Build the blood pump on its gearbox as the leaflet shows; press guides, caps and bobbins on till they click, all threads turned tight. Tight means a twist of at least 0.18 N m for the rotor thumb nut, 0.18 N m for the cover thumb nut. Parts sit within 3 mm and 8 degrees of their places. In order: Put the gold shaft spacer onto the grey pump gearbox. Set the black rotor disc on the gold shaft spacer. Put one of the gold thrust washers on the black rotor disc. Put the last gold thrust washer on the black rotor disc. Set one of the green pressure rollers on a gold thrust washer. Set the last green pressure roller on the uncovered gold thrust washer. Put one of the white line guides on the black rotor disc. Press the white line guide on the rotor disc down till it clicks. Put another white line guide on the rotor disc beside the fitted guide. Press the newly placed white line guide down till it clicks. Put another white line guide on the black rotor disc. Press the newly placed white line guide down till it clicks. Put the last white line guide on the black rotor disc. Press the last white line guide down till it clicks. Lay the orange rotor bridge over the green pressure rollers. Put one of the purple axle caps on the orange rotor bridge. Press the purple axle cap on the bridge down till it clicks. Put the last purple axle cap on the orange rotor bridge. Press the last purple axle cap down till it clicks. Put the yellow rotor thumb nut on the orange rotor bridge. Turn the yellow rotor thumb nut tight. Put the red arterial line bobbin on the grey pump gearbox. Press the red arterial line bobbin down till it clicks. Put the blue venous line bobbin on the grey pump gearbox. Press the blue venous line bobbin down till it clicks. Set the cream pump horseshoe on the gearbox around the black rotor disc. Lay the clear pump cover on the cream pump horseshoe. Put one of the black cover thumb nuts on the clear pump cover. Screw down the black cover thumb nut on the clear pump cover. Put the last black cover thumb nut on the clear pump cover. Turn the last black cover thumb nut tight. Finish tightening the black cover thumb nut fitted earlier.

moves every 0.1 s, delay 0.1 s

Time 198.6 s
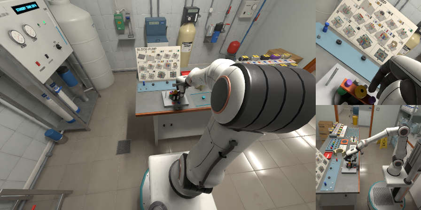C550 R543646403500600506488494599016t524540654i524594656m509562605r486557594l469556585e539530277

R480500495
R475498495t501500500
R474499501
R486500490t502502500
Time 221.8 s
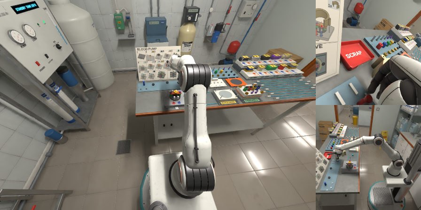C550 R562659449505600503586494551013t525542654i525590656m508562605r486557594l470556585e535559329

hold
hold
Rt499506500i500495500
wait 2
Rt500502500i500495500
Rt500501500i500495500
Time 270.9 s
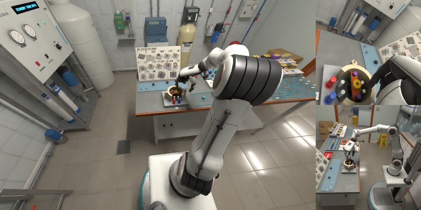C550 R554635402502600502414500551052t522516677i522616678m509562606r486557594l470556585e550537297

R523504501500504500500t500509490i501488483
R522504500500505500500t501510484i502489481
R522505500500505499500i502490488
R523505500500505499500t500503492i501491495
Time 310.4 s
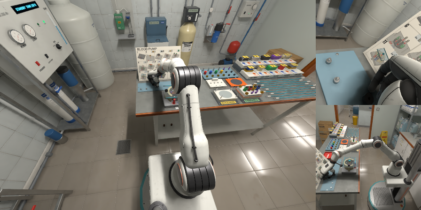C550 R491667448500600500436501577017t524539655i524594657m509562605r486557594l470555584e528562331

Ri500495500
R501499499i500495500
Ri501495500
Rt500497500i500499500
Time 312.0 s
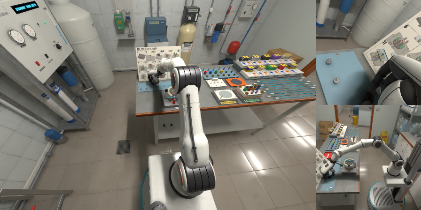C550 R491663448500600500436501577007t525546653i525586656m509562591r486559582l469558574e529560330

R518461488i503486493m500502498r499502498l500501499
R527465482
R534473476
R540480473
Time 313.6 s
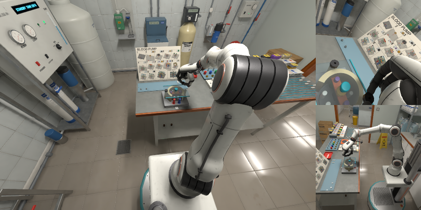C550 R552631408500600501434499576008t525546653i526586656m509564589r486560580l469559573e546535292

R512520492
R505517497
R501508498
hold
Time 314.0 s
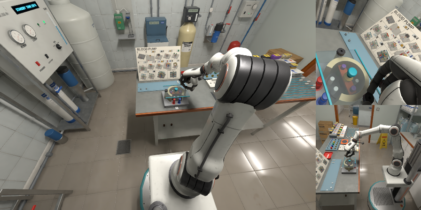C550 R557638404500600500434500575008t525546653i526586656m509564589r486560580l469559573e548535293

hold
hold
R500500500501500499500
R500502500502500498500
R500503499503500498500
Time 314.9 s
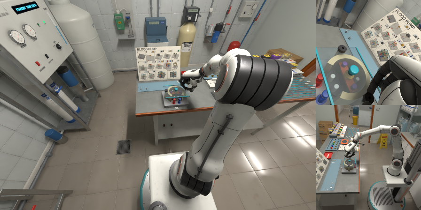C550 R557640404502600503434500575008t525546654i526586656m509564589r486561580l469559573e548535292

R500503499
R500503499
hold
R500499499
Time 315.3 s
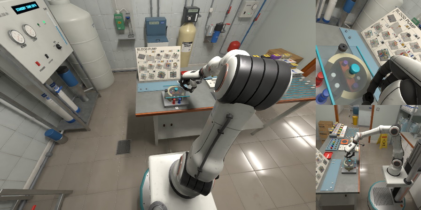C550 R557641405502600504434499575008t526546654i526586656m509564589r486561580l469559572e548535292

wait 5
Rt500511496i502488494
Rt500504499i501495498
Rt500499500i500500501
Rt500499500i500501500
Rt500498500i500501500
Rt500498500i500502499
Rt500497500i500502500
Ri500502500
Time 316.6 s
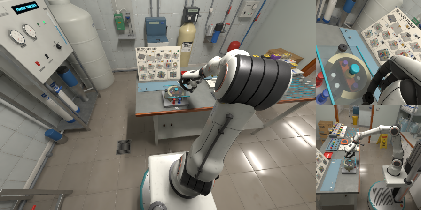C550 R557641405502600503434499575014t526542654i526589656m509564589r486561580l469559572e548535292

Rt500499500i500502500m500499502r500499501l500499501
Rt499500500i499502500m500499507r500499502l501497504
Rm500497511r500497509l500498504
Rm500498511r500498506l501498508
Rm499500508r500499504
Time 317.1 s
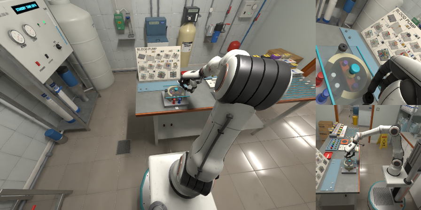C550 R557641405502600503434499575014t525541654i525592656m509562598r486558585l469557576e548535292

R500499498500500501500t499500500m499501505r500500503l501500503
R500499498500500503500l501500502
R500499498501500503500m500500502r500500503l501500503
R500500499501500502500r500500503
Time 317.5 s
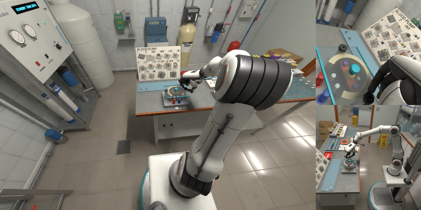C550 R557641404500600503434497575015t524541654i525592656m509562604r486558589l470556582e548535292

R500500498500500502500r500500503
R500500498500500502500r500500503
R500499499r500499502l500499501
hold
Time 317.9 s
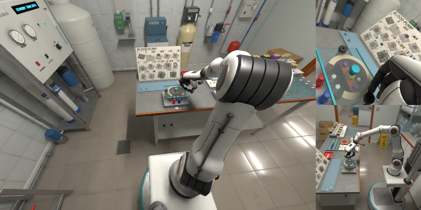C550 R557642404497600504434495575015t524541654i525592656m509562605r486558593l470556584e549535293

hold
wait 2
R502499497
R505499495500499501500
R514499498
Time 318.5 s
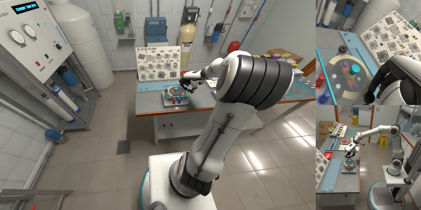C550 R558641403496600504434495575015t524541654i525593657m509562605r486557594l469555585e549535292

R520499504
R507500514i500496499
R488500519i500496499
R482499504
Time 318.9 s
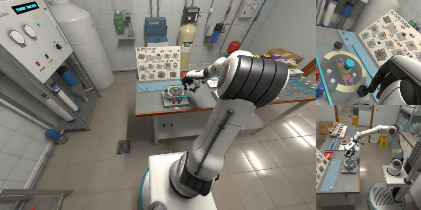C550 R560642407496600504434494575015t524541654i524592657m509562605r486557594l470555585e551537296

R485498485i500499500
R482498482i500500499
R479499487t502501500i500500499
R494499484i500501500
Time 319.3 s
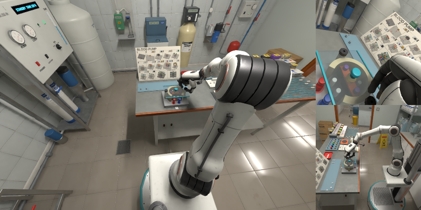C550 R552641403496600504434494575015t524540654i524592656m509562605r486557594l470555585e548535292

R513499479t501502500i500500501
R518499494t500501500
R515499513
R518500516
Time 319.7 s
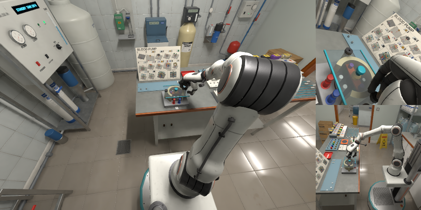C550 R557641401496600504434494574014t525542654i525593657m509562605r486557594l470555585e549535291

R523500512i500498499
R508500515
R489499519i500495498
R482499504i500499499
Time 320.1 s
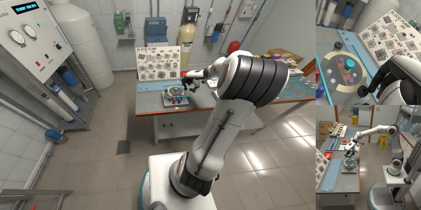C550 R559641408496600503434495575014t525542654i525592656m509562605r486557594l470555585e551537297

R486499486
R482498482t501500500i500501500
R479499487
R494499483i500500501
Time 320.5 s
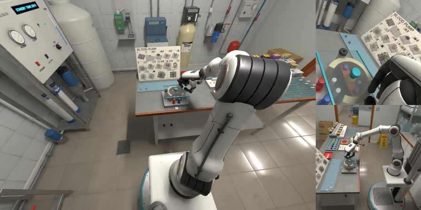C550 R552641403496600504434494575016t524540655i525592656m509562605r486557594l470555585e547535292

R513499479t501502500
R518499494
R515500513
R518500516
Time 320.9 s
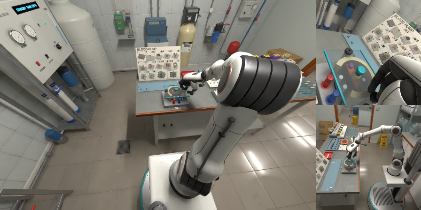C550 R557641401496600504434494574014t525542655i525593657m509562605r486557594l470555585e549535291

R523500512i499498499
R509500515t500499500
R489500519i500496498
R482499504
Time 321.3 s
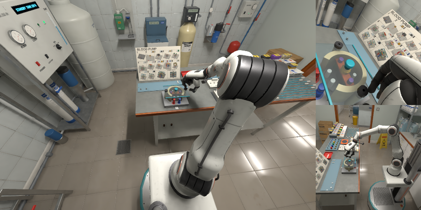C550 R559642408496600503434495575014t525542655i524592656m509562605r486557594l470555585e551537297

R486499486
R482498482i500500501
R479499487
R494499483t501502499
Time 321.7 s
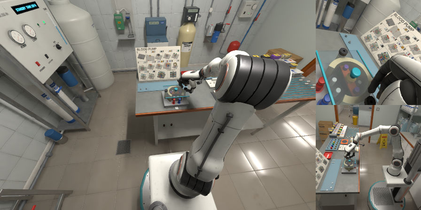C550 R552641403496600504434494575016t524540655i524592657m509562605r486557594l470555585e547535292

R514499479t500502500
R518499494t500501500i500499499
R514499513
R518500516
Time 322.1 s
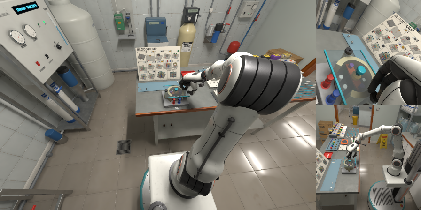C550 R556641400496600504434494575014t525542655i525592657m509562605r486557594l470555585e548534289

R523499512
R508499515
R489499519i501496499
R483500504i500499500
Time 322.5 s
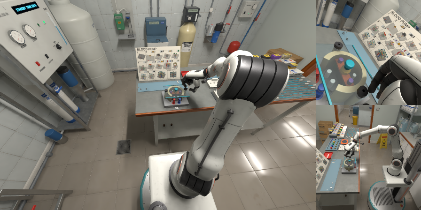C550 R559641409496600503434495575014t525542655i525592657m509562605r486557594l470555585e551537297

R486499485
R482498482
R479499487
R494500483
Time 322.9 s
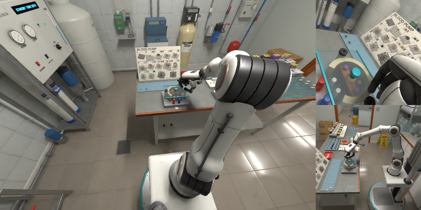C550 R553641404496600504434494575016t523540655i525592657m509562605r486557594l470555585e548535293

R512499477
R514499483
hold
R501500499
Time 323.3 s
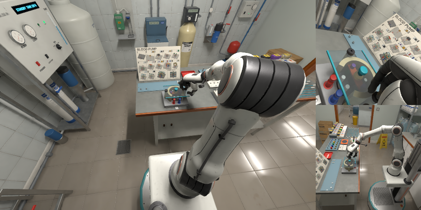C550 R555641397496600505434494575014t524542655i525592657m509562605r486557594l470555585e547533288

hold
hold
hold
R504499510
R509499519
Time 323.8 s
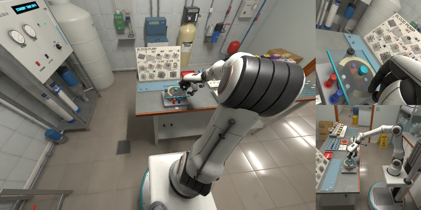C550 R556641398496600504434494575014t524542655i525592657m509562605r486557594l470555585e548534289

R518500518
R523500512
R508499515
R488499518i500496499
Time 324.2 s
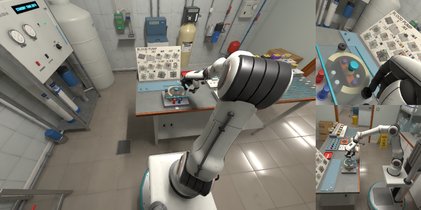C550 R562641405496600503434495575015t524542655i524593657m509562605r486557594l470555585e552537296

R482499504i500499499
R486499485
R482498482
R479499487
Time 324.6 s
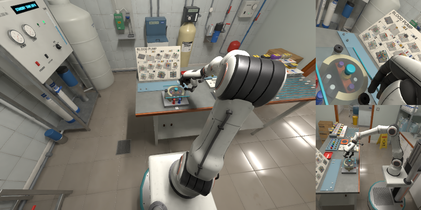C550 R556642406496600503434495575015t523541655i524592656m509562605r486557594l470555585e549536294

R493499483
R512499479t501502499
R518499494
R515499513
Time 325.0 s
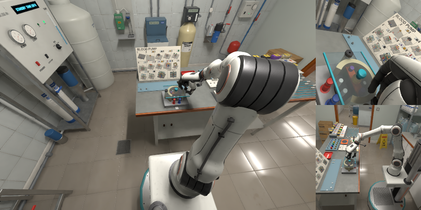C550 R555641399496600504434494575014t524542654i524592656m509562605r486557594l470555585e548534289

R519499517
R523500512i500498500
R508500514
R488499518i500496499
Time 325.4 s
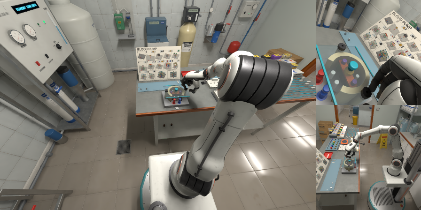C550 R562641405496600504434495575014t525542654i524593657m509562605r486557594l470555585e552537296

R482499504i500499500
R486499485
R482498482t501500501
R479499487
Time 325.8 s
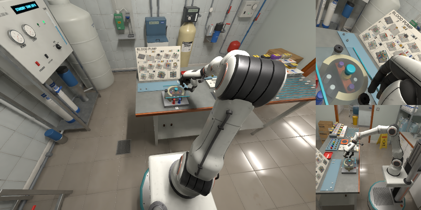C550 R556641406496600503434495575015t523541654i524592657m509562605r486557594l470555585e549536294

R494499483
R513499479
R518499494
R514500513
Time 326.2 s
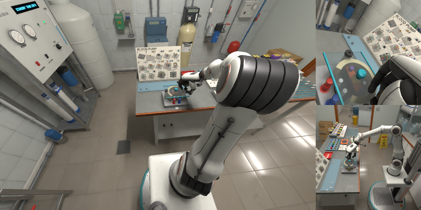C550 R554641399496600504434494575014t524542655i525592657m509562605r486557594l470555585e547533288

R519500517
R523500511
R508499514
R489499519i500496498
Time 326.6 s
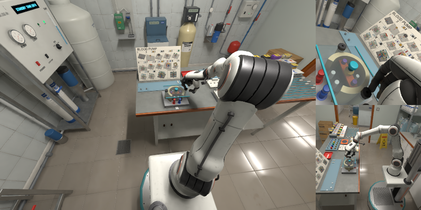C550 R561641404496600504434495575015t525542655i524595658m509562605r486557594l470555585e551536294

R482500504i500499499
R486499485
R482498482
R479499487t502501499
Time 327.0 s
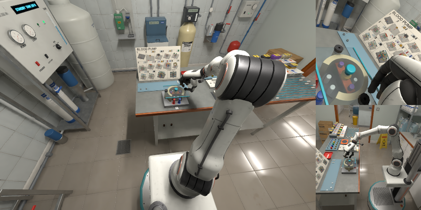C550 R556641406496600503434495575015t523541655i524592656m509562605r486557594l470555585e549536294

R493499483
R513499479
R518499494
R515500513
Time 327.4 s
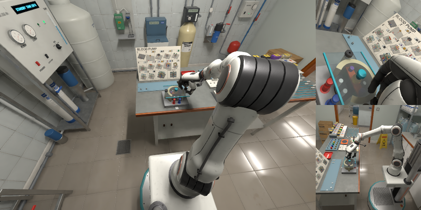C550 R555641399496600505434494575014t525542654i525592656m509562605r486557594l470555585e548534289

R519500517
R524500512
R508500514i500496500
R488499518
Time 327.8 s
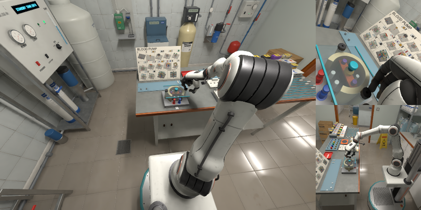C550 R562641405496600504434495575015t525542654i524593657m509562605r486557594l470555585e551537296

R482499504i500499500
R488499486
R495498484
R499499491t501501500
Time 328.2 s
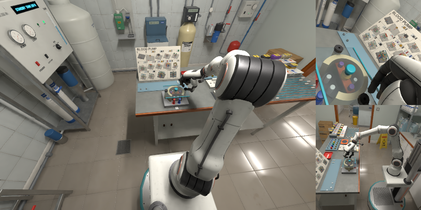C550 R556641405496600504434495575015t524541655i524592657m509562605r486557594l470555585e549536294

hold
hold
hold
R503499497
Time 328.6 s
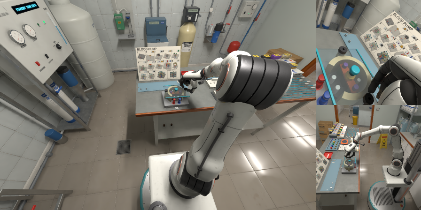C550 R556641404496600504434494575014t524542654i524592657m509562605r486557594l470555585e549535293

R507499495499501499500
R515499498
R519500504
R506501513
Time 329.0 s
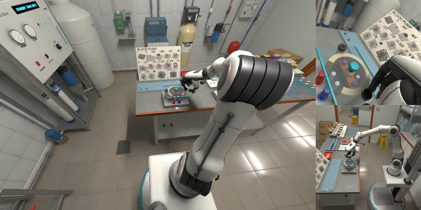C550 R561641404497600503434496575015t524542654i524595657m509562605r486557594l470555585e550535293

R488500518i501496499
R482499504i500499499
R485498486501500500500
R483498482
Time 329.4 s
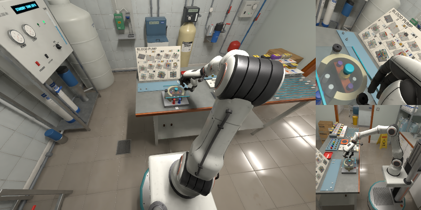C550 R557642407497600502434496575014t523541655i525591656m509562605r486557594l470555585e550537296

R480499487
R493499484t502502500i500500501
R512498480
R518499494
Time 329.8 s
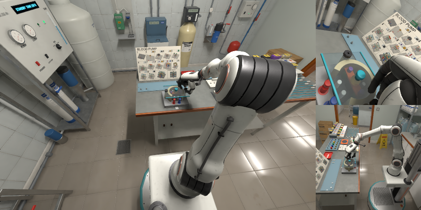C550 R553641400497600504434495575014t524542655i525592656m509562605r486557594l470555585e547534290

R515500512
R519500517
R523500512t500499500
R508500515i500496498
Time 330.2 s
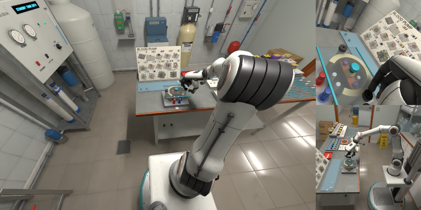C550 R560641404497600503434495575015t525542655i524595658m509562605r486557594l470555585e550535293

R489500518i500496498
R482500504i500499499
R485499486
R482498482
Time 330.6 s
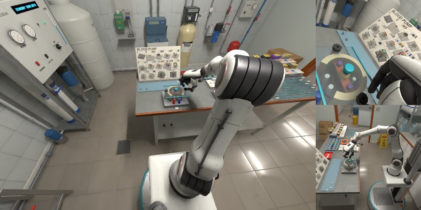C550 R557642407497600503434496575015t523540655i524592656m509562605r486557594l470555585e550537296

R480498487
R495499484t501502499
R513499480
R518499494
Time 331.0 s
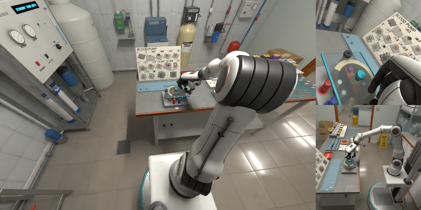C550 R554641399497600504434495575014t525541654i525592656m509562605r486557594l470555585e547533288

R515500513
R519500517
R525500514i499499500
R510500516
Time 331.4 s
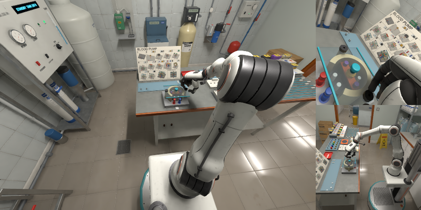C550 R560641404497600503434495575016t525542654i524595657m509562605r486557594l470555585e550535293

R489500519i500496500
R482499505i500499500
R487499486
R495498483
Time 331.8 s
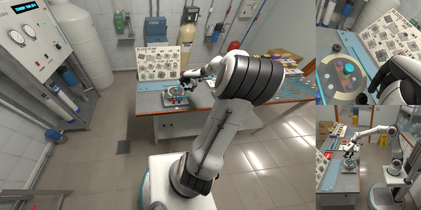C550 R557642406497600503434496575015t523541654i524592657m509562605r486557594l470555585e549536294

R499499492500499500500
R501499499498493498500
R500500500496486496500
R499499500497483497500
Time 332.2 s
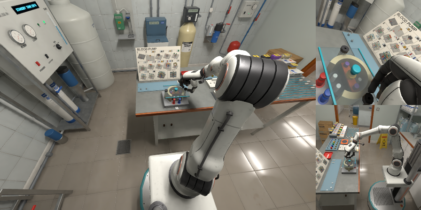C550 R557641404500600501426499568014t525542654i524592657m509562605r486557594l470555585e550537296

R499499500498483499500
R500499500499483500500
R500500499500483500500
R499500499500483500500
